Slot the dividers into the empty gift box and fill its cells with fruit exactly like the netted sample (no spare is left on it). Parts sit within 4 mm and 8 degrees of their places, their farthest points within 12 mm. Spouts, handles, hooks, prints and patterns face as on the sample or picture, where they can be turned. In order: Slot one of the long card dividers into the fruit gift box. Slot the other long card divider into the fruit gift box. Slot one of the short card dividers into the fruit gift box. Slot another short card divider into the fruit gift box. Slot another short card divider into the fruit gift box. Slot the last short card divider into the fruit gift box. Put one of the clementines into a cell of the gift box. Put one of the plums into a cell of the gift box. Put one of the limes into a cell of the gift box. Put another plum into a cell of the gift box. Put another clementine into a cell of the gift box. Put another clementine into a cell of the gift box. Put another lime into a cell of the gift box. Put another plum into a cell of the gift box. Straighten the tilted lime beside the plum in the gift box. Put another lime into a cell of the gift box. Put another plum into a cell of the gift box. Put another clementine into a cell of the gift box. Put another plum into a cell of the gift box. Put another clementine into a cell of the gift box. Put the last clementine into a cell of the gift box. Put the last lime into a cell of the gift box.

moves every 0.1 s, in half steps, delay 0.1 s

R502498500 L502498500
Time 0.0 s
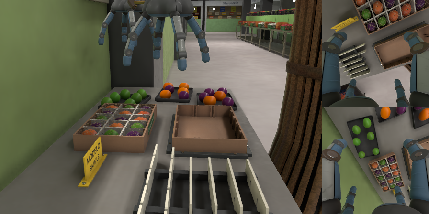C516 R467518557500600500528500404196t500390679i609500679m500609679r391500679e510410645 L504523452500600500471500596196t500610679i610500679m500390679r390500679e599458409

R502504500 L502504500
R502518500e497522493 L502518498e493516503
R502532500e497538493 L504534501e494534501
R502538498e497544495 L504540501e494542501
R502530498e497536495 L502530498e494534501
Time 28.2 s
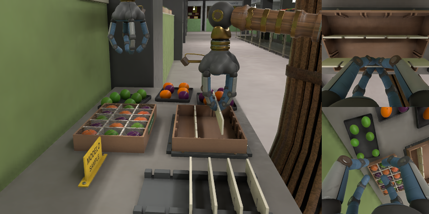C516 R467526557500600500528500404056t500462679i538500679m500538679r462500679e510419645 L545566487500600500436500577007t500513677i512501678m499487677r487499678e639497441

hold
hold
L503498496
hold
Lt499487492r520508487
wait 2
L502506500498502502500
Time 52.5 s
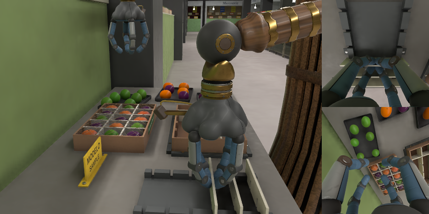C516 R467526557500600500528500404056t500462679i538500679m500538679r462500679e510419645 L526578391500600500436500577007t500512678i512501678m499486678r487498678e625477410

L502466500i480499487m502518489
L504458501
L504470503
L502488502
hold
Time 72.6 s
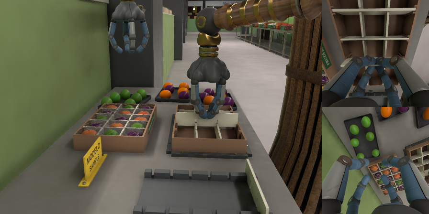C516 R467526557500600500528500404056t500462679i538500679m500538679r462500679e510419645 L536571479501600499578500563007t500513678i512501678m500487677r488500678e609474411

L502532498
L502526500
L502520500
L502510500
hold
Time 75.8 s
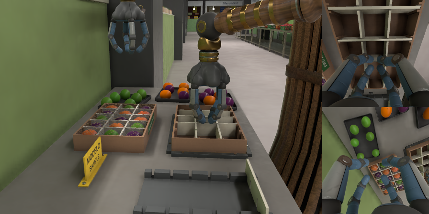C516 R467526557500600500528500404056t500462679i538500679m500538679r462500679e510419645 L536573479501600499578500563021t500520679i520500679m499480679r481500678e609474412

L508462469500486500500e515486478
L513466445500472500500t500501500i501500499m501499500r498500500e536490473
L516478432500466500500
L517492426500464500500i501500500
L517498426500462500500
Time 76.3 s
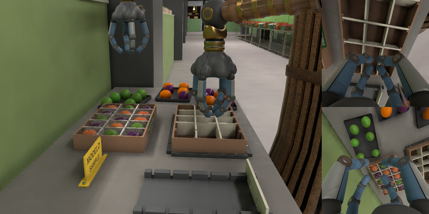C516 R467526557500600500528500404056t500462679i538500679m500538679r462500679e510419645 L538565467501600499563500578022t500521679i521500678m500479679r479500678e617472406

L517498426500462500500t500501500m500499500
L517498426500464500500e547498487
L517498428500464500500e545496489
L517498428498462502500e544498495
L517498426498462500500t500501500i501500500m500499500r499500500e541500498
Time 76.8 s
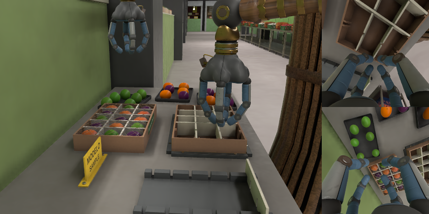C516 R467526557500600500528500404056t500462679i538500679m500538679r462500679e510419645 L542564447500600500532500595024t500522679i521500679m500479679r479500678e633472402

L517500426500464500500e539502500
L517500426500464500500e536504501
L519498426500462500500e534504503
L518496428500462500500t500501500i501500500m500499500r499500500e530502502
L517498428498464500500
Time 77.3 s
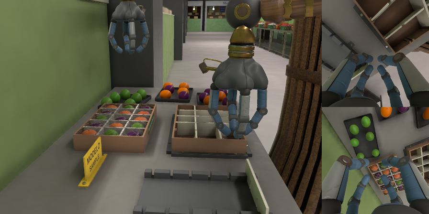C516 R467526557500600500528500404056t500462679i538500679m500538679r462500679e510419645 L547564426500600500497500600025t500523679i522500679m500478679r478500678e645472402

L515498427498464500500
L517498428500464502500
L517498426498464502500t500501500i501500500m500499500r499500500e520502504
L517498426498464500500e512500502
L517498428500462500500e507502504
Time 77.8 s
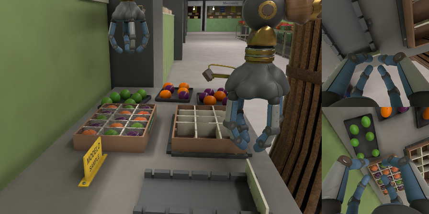C516 R467526557500600500528500404056t500462679i538500679m500538679r462500679e510419645 L551564406500600500463500593028t500524679i523500679m500477679r477500678e653473404

L516498430500464500500e507502504
L515498434498466500500i501500500m500499500r499500500e504502503
L512498451498474500500
L508498471500484502500
L505498487
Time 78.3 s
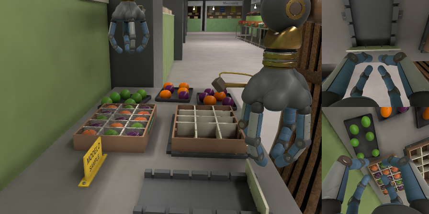C516 R467526556500600500528500404056t500462679i538500679m500538679r462500679e510419645 L555564389500600501437500578029t500524679i524500679m500476679r476500678e656473405

L503496496498498500500
hold
hold
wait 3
L501498504
hold
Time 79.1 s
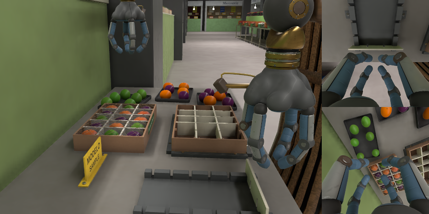C516 R467526556500600500528500404056t500462679i538500679m500538679r462500679e510419645 L555564388500600500436500577029t500524679i525500679m500475679r476500678e656474405

hold
hold
L496506501
L487516504
L475528505
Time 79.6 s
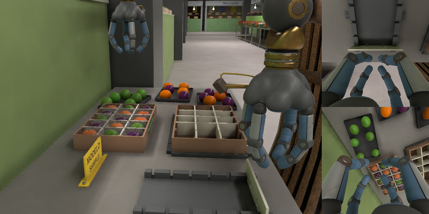C516 R467526556500600500528500404056t500462679i538500679m500538679r462500679e510419645 L554564388500600500436500577029t500524679i525500679m500475679r476500678e656474405

L468540506e454506503
L478542506
L491536502t500497500i497500500m500502500r502500500
L500526502t500495500i495500500m500504500r504500500
L502518500t500495500i495500500m500504500
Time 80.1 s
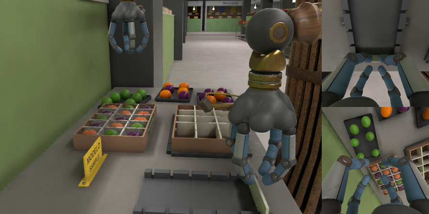C516 R467526556500600500528500404056t500462679i538500679m500538679r462500679e510419645 L548575389501600500436500577029t500524679i524500679m500476679r476500678e647476407

L504508501t500495500i494500499m500505500r504500500
L502504502t500495500i494500499m500505500r504500500
Lt500495500i495500500m500505500r504500500
L502500502t500495500i495500500m500505500r504500500
Lt500495500i495500500m500505500r505500500
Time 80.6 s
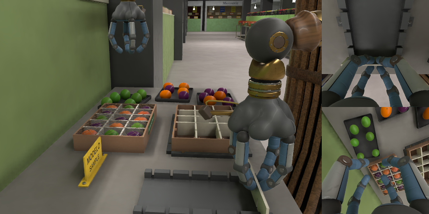C516 R467526557500600500528500404056t500462679i538500679m500538679r462500679e510419645 L548578389500600500436500577014t500516679i516500679m500482679r482500679e647477408

Lt500500499i499500500m500500499r505500500
Lt500496497i495500497m500506496r505501497
Lt500491494i487500492m500515491r512501492
Lt500485492i479499487m500522488r519501488
Lt500485491i479499486m501521487r520501487
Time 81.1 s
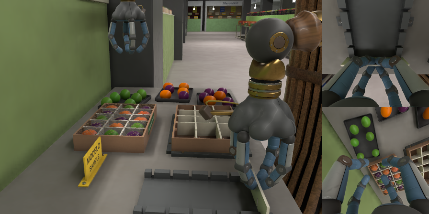C516 R467526556500600500528500404056t500462679i538500679m500538679r462500679e510419645 L548578389500600500436500577008t500513678i513501678m499486678r485499678e647477408

L502490500i480499487m502519488
L502480500i481499488m503519489
L502466500e501488486
L502458502r518502489
L502470500
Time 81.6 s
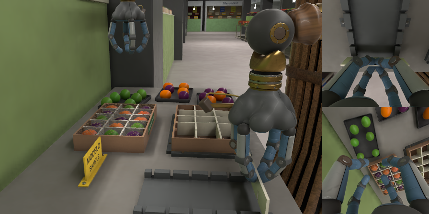C516 R467526557500600500528500404056t500462679i538500679m500538679r462500679e510419645 L548573389500600500436500577006t500512678i512501678m499487678r486499677e648476407

L502488500
Lm504519488r518503488
L502498502
L502496502
L502482502
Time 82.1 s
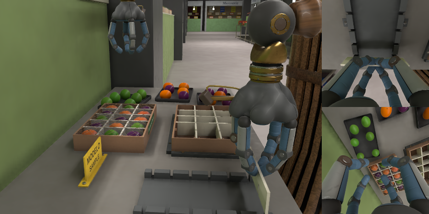C516 R467526556500600500528500404056t500462679i538500679m500538679r462500679e510419645 L548570389500600500436500577006t500512678i512501678m499487678r486499677e649475406

L501466504500502500500
L499454514500508500500i481498488m505518489r518504489
L499450526500516500500e500482482
L495466544500526500500e493484482
L491486557500534500500e486490489
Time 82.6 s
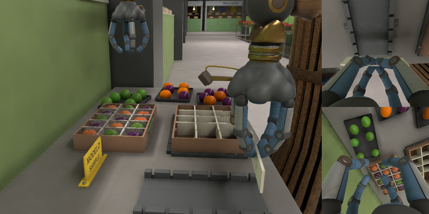C516 R467526556500600500528500404056t500462679i538500679m500538679r462500679e510419645 L548560393500600499443500582006t500512678i512501678m499487678r486499677e651473404

L489498565500538500500e479494492
L489498563500540500500r518505489e477492491
L491498564502540500500e475494491
L491498565502538498500e473494493
L491498564500538500500e471494492
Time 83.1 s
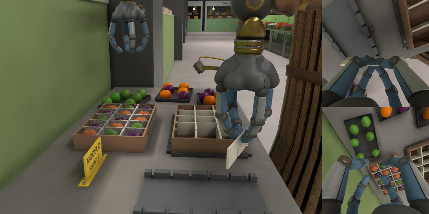C516 R467526557500600500528500404056t500462679i538500679m500538679r462500679e510419645 L544560410500600500476500597006t500512678i512501678m499487678r486499677e648470401

L491500564500538500500m506518489r518506489e469492494
L489498563500538500500e467494493
L489498563502538500500e462494494
L491498564502538500500e462494494
L491498565500538500500e460494498
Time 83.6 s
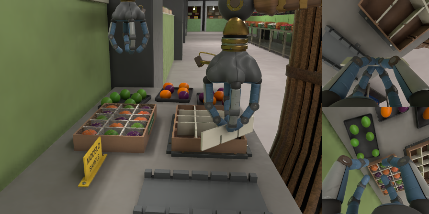C516 R467526557500600500528500404056t500462679i538500679m500538679r462500679e510419645 L541560427500600500512500599006t500512678i512501678m499487678r486499677e641469399

L489498563500538500500e455494499
L489500563502538500500e453492499
L491500564502538500500i481497488m507518489r518507489
L491498564500538500500
L491498564500538500500
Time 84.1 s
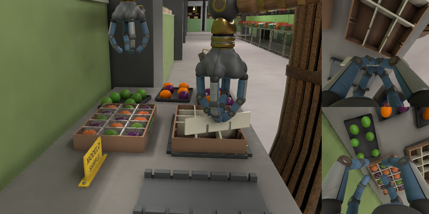C516 R467526557500600500528500404056t500462679i538500679m500538679r462500679e510419645 L538560444500600500547500588006t500512678i512501678m499487678r486499677e630467398

L491498564502538500500
L492502562502538500500
L491506557500536500500e445494509
L494516542500526500500e457498512
L498524522502514500500e475504511
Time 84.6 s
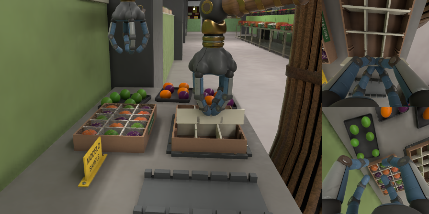C516 R467526557500600500528500404056t500462679i538500679m500538679r462500679e510419645 L535561461500600500574500567006t500512678i512501678m499487678r486499677e617466400

L502518509i480496487m508518489r518508488
hold
hold
hold
hold
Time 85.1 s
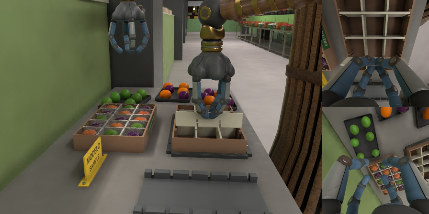C516 R467526557500600500528500404056t500462679i538500679m500538679r462500679e510419645 L535564462500600501577500564006t500512678i512501678m499487678r486499677e615466401

hold
hold
L502500498
L502500498498500500500
Lt499486492m509517489r518509489
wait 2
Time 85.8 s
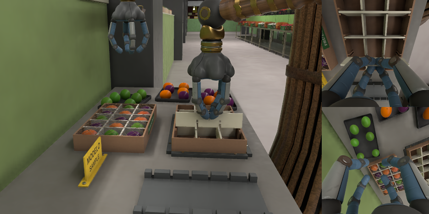C516 R467526557500600500528500404056t500462679i538500679m500538679r462500679e510419645 L535564462500600500577500564006t500512678i512501678m499487678r486500677e615466401

L500502502498498498500
L499506504497498495500
L502510502
L502510502
L502508500
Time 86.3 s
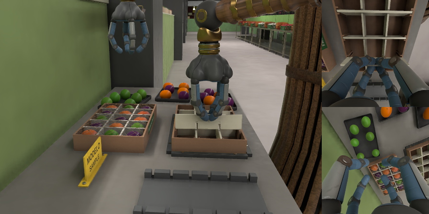C516 R467526557500600500528500404056t500462679i538500679m500538679r462500679e510419645 L534566462503600498576499565006t500512678i512501678m499487678r486500677e613467403

L500506500
L500506500500500502500
L500506500501500504500t499485491m510517490
L502508500
L504514499499500504500
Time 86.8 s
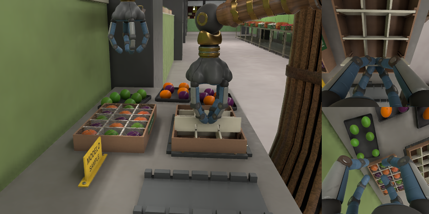C516 R467526557500600500528500404056t500462679i538500679m500538679r462500679e510419645 L534568463501600499576500565006t500512678i512501678m499487678r486500677e613468403

L504522499
L502528498
L502532500t499485491i480495487m510516490r517510489
L502534500
L502528500
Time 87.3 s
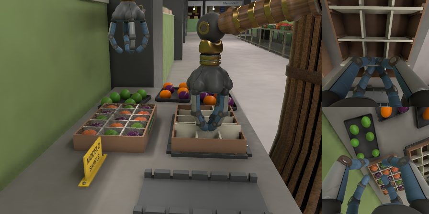C516 R467526557500600500528500404056t500462679i538500679m500538679r462500679e510419645 L534575463500600498576501565006t500512678i512501678m499487678r486500677e614470405

L502518498
L504508499
hold
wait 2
L502504500
Lt499488493i485496491m504512493r513508492
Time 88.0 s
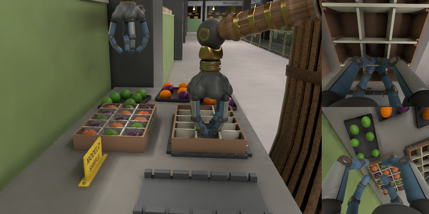C516 R467526557500600500528500404056t500462679i538500679m500538679r462500679e510419645 L534578462500600498576501565006t500512678i512501678m499487678r486500677e614472407

Lt500496498i495499497m503504498r505503498
Lt500501500i501500500m500499500r499500500
Lt500501500i501500500r499500500
Lt500502500i502500500m501498500r498501500
Lt500502500i502500500m501498500r498501500
Lt500504500i504499500m501496500r496501500
Lt500504500i504499500m501496500r496501500
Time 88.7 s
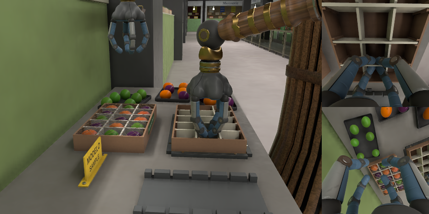C516 R467526557500600500528500404056t500462679i538500679m500538679r462500679e510419645 L534579463500600498576501565011t500515679i514502678m499485678r484499678e614472407

hold
Lt500501500i501500500m500499500r497501500
Li501500500r497501500
Lm500501500
hold
L502498498
Lr498501502
L502496500
L502492500e492494498
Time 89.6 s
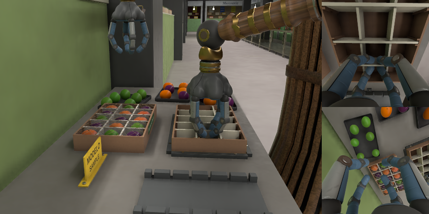C516 R467526557500600500528500404056t500462679i538500679m500538679r462500679e510419645 L534579462500600498576501565017t500519679i517501677m499482678r480500677e614472407

L502488500e493492496
L502484500t500501500i501500501m500499500r501500500e495494495
L502478500i502499501r502499500e497494493
L502474500m501498501e497492493
L502482500r501500500
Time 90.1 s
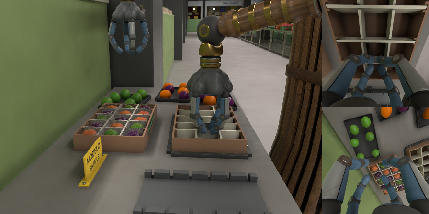C516 R467526557500600500528500404056t500462679i538500679m500538679r462500679e510419645 L534575462500600498576501565018t500519679i518501678m499481678r479500678e614470405

hold
hold
L502484500i501500500r499500500
L504468509t500502500i502500500m500498500r498500500
L509460536
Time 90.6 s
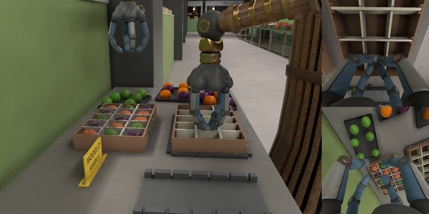C516 R467526557500600500528500404056t500462679i538500679m500538679r462500679e510419645 L534572463500600498576501565020t500520679i520500678m500480679r480500678e614469404

L515464568t500503500i503500500m500497500r497500500e478510518
L518478591e471520533
L520494604t500503500i503500500m500497500r497500500e469530545
L519500608e469534553
L521500606502500500500t500503500i503500500m500497500r497500500e470534557
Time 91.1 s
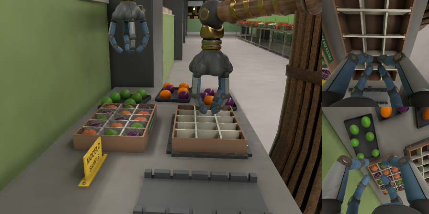C516 R467526557500600500528500404056t500462679i538500679m500538679r462500679e510419645 L537565481500600498576501565027t500523679i523500678m500477679r477500678e610473410

L522498604i503500500m500497500e472532560
L522500604t500503500i504500500m500497500r497500500e471532564
L522500604m500497500r497500500
L522500604t500503500i503500500m500497500r496500500
L522498604502502500500m500497500
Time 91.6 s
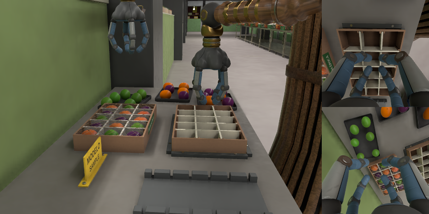C516 R467526557500600500528500404056t500462679i538500679m500538679r462500679e510419645 L542565510500600499576501565035t500527679i527500678m500473679r473500678e602482427

L522498604t500503500i503500500m500497500r497500500e475526575
L522500604t500503500m500497500e476522579
L522500604t500503500i504500500m500497500r497500500e480522582
L522500604t500503500m500497500e481518582
L522498602t500503500i504500500m500497500r496500500e481514582
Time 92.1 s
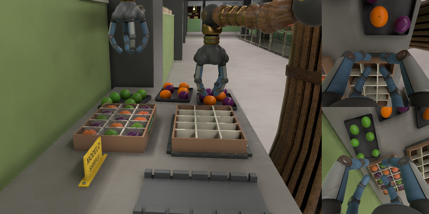C516 R467526557500600500528500404056t500462679i538500679m500538679r462500679e510419645 L547565539500600499576500564043t500531679i531500678m500469679r469500678e596489448

L521498598m500497500e480508578
L518500591t500502500e480504571
L514498570e483500556
L509498545e487498534
L504498521
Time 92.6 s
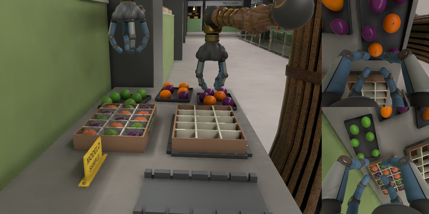C516 R467526557500600500528500404056t500462679i538500679m500538679r462500679e510419645 L552565565501600498577501564050t500535679i535500678m500465679r465500678e591491469

hold
hold
hold
L502502498502496500500
L502510498500492500500
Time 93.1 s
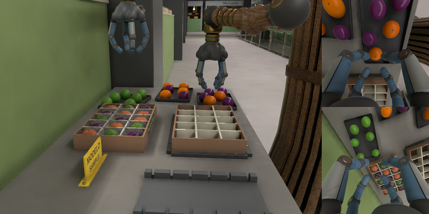C516 R467526557500600500528500404056t500462679i538500679m500538679r462500679e510419645 L552565567500600499576500564050t500535679i535500678m500465679r465500678e590491471

L502520498500484500500
L502528498500478500500
L503534496500474500500
L503536496500474500500
L504534499502478502500e515506509
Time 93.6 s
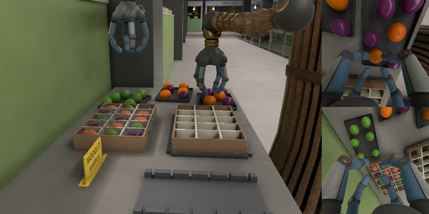C516 R467526557500600500528500404056t500462679i538500679m500538679r462500679e510419645 L552572567501600499565500576050t500535678i535500678m500465679r465500678e595494473

L502528498500484502500t500498500i498500500m500502500r501500500
L502518498t500492500i493500500m500504500r507500500
L502508498502498500500t500496500i491500500m500504500r509500500
L500502498t500496500i496500500m500504500r504500500
L502500498t500496500i496500500m500505500r504500500
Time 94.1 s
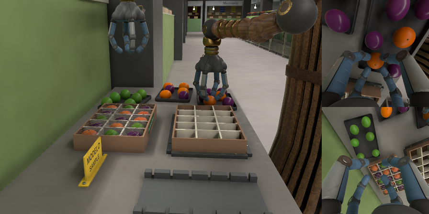C516 R467526557500600500528500404056t500462679i538500679m500538679r462500679e510419645 L552578567500600500555500584042t500530679i530500679m500468679r470500679e598495475

Li501500500r499500500
Lt500500499i499500500m500501500r501500500
Lt500498498i494500497m500505497r506500497
Lt500494497i489500495m500509495r511500495
Lt500492497i488500495m500510495r512500495
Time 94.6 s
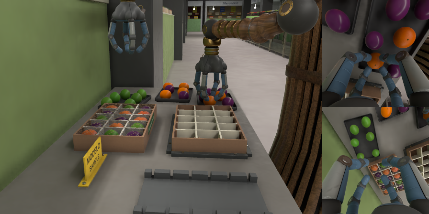C516 R467526557500600500528500404056t500462679i538500679m500538679r462500679e510419645 L552578567500600500555500584037t500528678i528500678m500472678r472500678e598495474

L502496498t500493497i489500495
L502490498
L502482498
L502468498
L502458498
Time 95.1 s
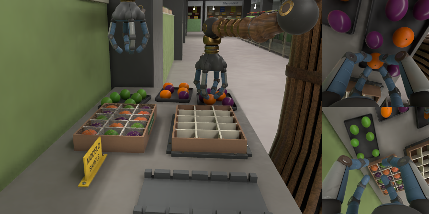C516 R467526557500600500528500404056t500462679i538500679m500538679r462500679e510419645 L552576567500600500555500584036t500527678i527500678m500472678r473500678e598495474

L502470498
L503488496
hold
L502498498
L502496498
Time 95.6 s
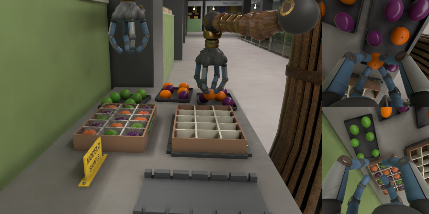C516 R467526557500600500528500404056t500462679i538500679m500538679r462500679e510419645 L552571567500600500555500584036t500527678i527500678m500472678r473500678e598495474

L502482498e486494499
L504466493m499509496r510502495e485494493
L503458466500504500500e502498472
L502458437500506500500e512500449
L502472417500508500500e491486421
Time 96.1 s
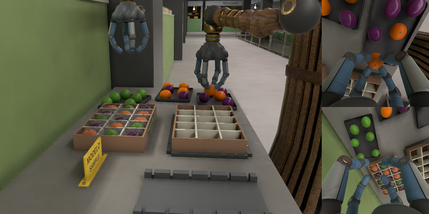C516 R467526557500600500528500404056t500462679i538500679m500538679r462500679e510419645 L552564563500600500557500582036t500527678i527500678m500472678r473500678e598495470

L504490407498510500500e470468404
L502500398498510500500e481466402
L501500394498510498500e499468404
L504500391498512498500e509468404
L504500389498512498500e513464405
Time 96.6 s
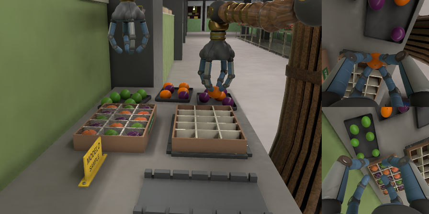C516 R467526557500600500528500404056t500462679i538500679m500538679r462500679e510419645 L552562537499600500564500577036t500527678i527500678m500472678r473500678e597489445

L504500389498510498500e515460407
L504498389498510498500e516454409
L502498388498512498500e520452412
L502500388498512498500e523450417
L504500391500512498500e524448421
